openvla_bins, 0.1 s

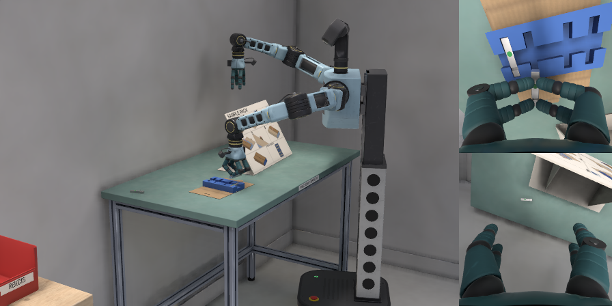R 44 -339 3228, 1 97 25, -17 25 -95, 112, tips 19 -66 131, 19 66 131, -19 66 131, -19 -66 131. L 27 100 2724, 1 96 26, -66 -19 73, 1, tips 19 8 108, 19 -9 109, -19 -9 109, -19 8 108. Base. Camera 1684, -1 -97 -25

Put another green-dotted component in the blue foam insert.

128 128 128 128 128 128 255 128 128 128 128 128 128 128 128 128 128 128 128 123 131 123 128 120 126 0 128 128 128 128 128 128 128 128 128 128 128 128 128 128 128
